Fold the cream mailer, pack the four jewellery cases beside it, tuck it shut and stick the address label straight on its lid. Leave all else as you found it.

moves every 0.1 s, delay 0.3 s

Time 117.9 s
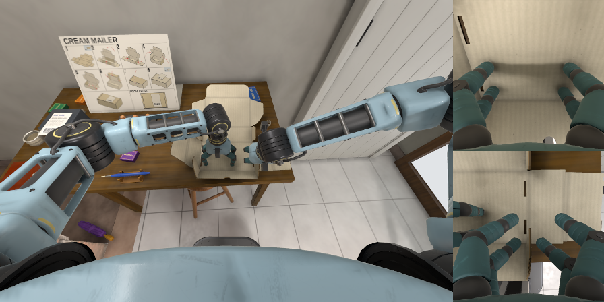C558 R526630325500591541600500499045t518481631i519542631m481513630r481487630e590539297 L491642329500600500600500498085t519550631i519449631m481450632r481550631e422576300 E500558

Rm500488494r500512494
Lm500499500
hold
Lt501501500
hold
Li500500501
Lt500501500m500498501r500497501
hold
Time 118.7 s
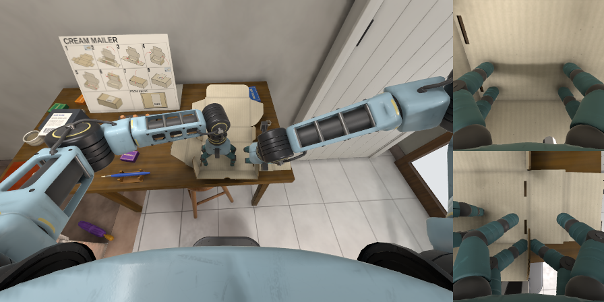C558 R526630325500591541600500499046t518481631i519543631m481507627r481493627e590539297 L491642329500600500600500498085t519551631i519449631m481450631r481550631e422576300 E500558

hold
R497500501500501498500
R494501503500502496500
R492502506499503495500
R491503509498503494500
R491505511496502495500
R492506513495502496500
R493508514495501497500 Lm500497500
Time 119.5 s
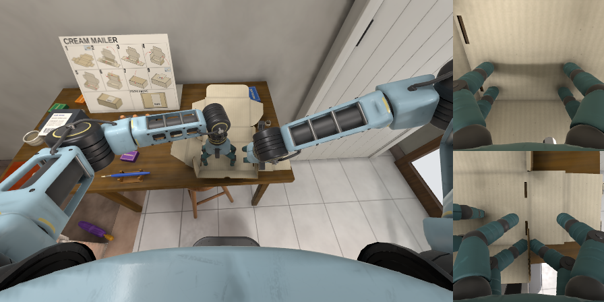C558 R525631327505592540600496497046t518481631i519543631m481507627r481493627e586540299 L491642329500600500600500498085t519551631i519449631m481450631r481550631e422576300 E500558

R494509514496500499500
R495510513497500500500
R495511512497500500500 Lt499501500r500498500
R495511510497500500500
R496511509497500500500 Li500501500
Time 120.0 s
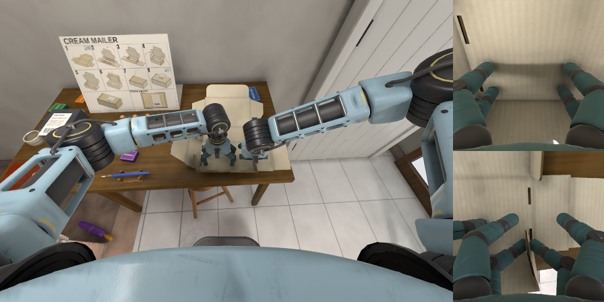C558 R522634332509594534600492496046t518481631i519543631m481508627r481493627e581541302 L491642329500600500600500498085t519551631i519449631m481450631r481550631e422576300 E500558

R496511507497500500500e492504503
R497511506 Lm500497500
R498512504
R498512502
R499512501
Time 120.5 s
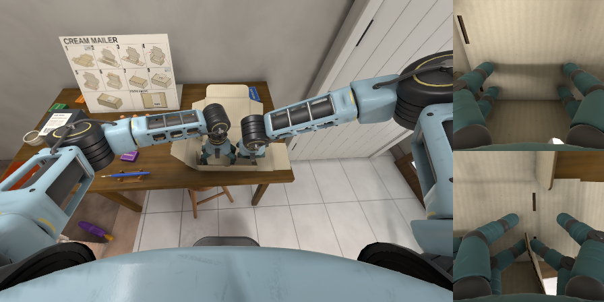C558 R521637334509595530600491496046t518481631i519543631m481508627r481494627e578544303 L491642330500600500600500498085t518551631i519449631m481450631r481550631e422576300 E500558

R499512500 Lm500496500
R500512500r500509496 Lr500499501
R500513500 L498509499
R500512500500500500500m500486493r500508497 L497503499
R500511500 L497495500
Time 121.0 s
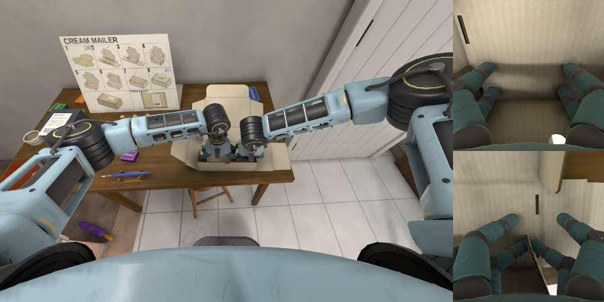C558 R521640335509595529600491496046t518481631i519543631m481509627r481495625e577545303 L491642330500600500600500498085t518551631i519449631m481450631r481550631e422576300 E500558

L496482504
L496469508t501499500m500499500
R500509499 L498470508i500499500m500502500r500500499
L499481505r500501500
hold
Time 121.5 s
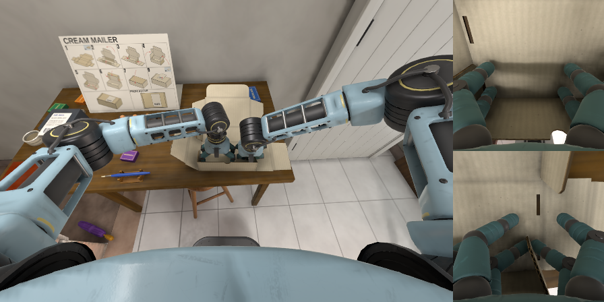C558 R521641335509595529600491497046t518481631i519543631m481510626r481495625e577546303 L490638330500600500600500498085t518552631i519450631m481447631r481549632e421574300 E500558

Lr500501500
Lm500501500
hold
L499498502501500499500t500494500i500506500m500506500r500495500
L494485513504500494500t500488491i500512490m500512491r500489491
L489469525509501488500t500488489i500512489m500512490r500489490
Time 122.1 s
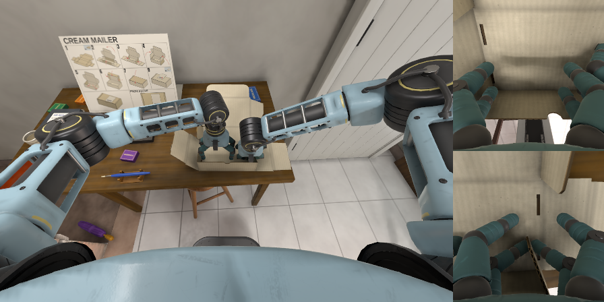C558 R521641335509595529600491497046t518481631i519543631m481510626r481495625e577546303 L490633331500600500600500498085t519551631i519450631m481449631r481550631e421572301 E500558

L484457535512502483500t500483483i500517483m500518483r500483483
L482451540514503481500t499493496i500505499m500506498r500493498
L480451544515503479500t500493498i500512497m500513496r500487496
L478455546517502478500t501497496i500505494m500504494r500495494
L473470549519502476500i500502494m500501494r500499494
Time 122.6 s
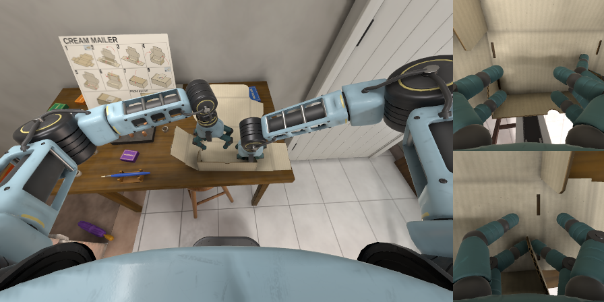C558 R521641335509595529600491497046t518481631i519543631m481510626r481495625e577546303 L487622340515598510599486496048t518531617i519467618m481467619r481533619e412568298 E500558

L467486551521501474500i500500494m500500494r500500494
L462503552522501473500t500497498i500503498m500503498r500497498
L458515552522500473500t500492496i500513494m500513494r500487494
L457523552522500473500t500498499i500503499m500503499r500497499
L457528552522499474500t500503501i500497500m500497500r500503500
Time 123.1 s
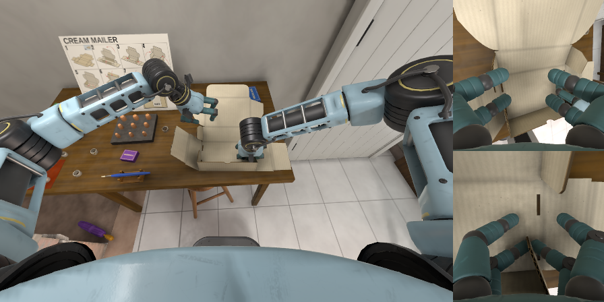C558 R521641335509595529600491497046t518481631i519543631m481510626r481496625e577546303 L478611359545584531589457486040t519528613i519472614m481471614r481529614e398569290 E500558

L464534552517497476500t500505502i500493501r500506501
L475540549510495480500
L494542541500494486500m500498500r500502500
L514540530494494491500
L529529517493496496500
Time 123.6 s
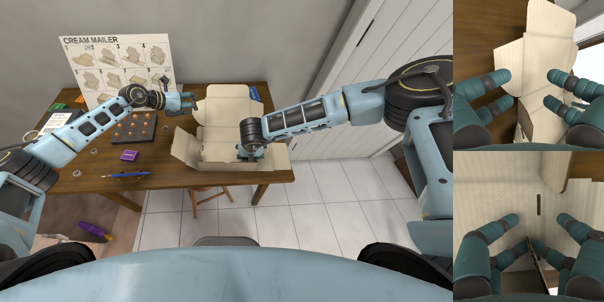C558 R521641335510595529600491497046t518481631i519543631m481510626r481496625e577546303 L464620380569555548571435473039t519528613i519473612m481473613r481527613e398581283 E500558

L536516508
L529501500
L518489494500499500500
L508476485509502501500
L503468476518504503500
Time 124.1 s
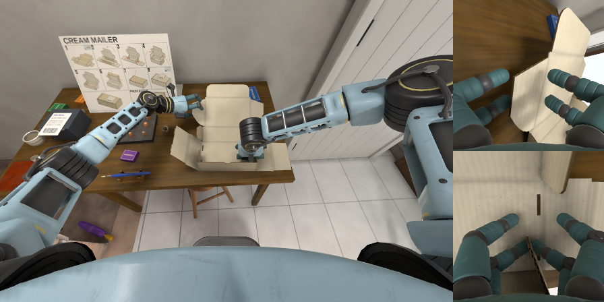C558 R521641335510595529600491497046t518481631i519543631m481510626r481496625e577546303 L472630387570552548567428480040t519528613i519472612m481472613r481528613e410585289 E500558

L501464467526507504500
L501463461531508506500
L501467455533508506500
L501471452535507507500
L501477449535507508500
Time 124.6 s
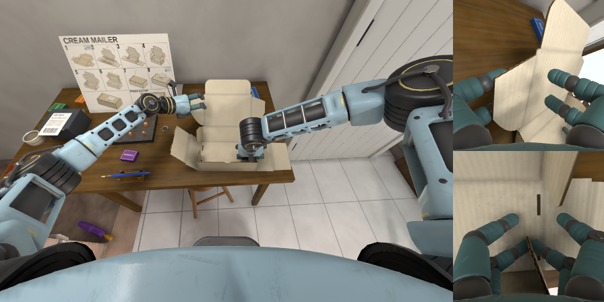C558 R521641335510595529600491497046t518481631i519543631m481510626r481496625e577546303 L474619379571544555568437462040t519528613i519472612m481472613r481528613e399584282 E500558

L501482447535506508500
L502488451531505508500m500501499
L503492457527504507500e490515460
L503496465519502505500
L502498472513501503500
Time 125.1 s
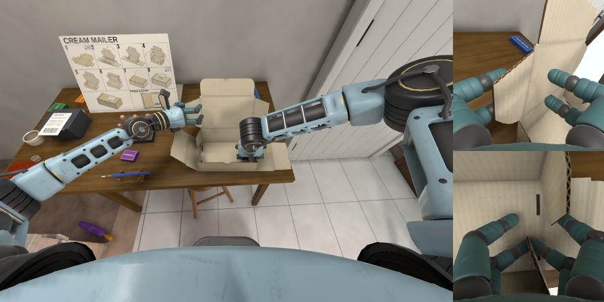C558 R521641335509595529600491497046t518481631i519543631m481510626r481496625e577546303 L473610360572523565569469435040t519528613i519472612m481471613r481528613e386583266 E500558

L502499479
L502500484m500502498
L502500490501501500500
L501500494
hold
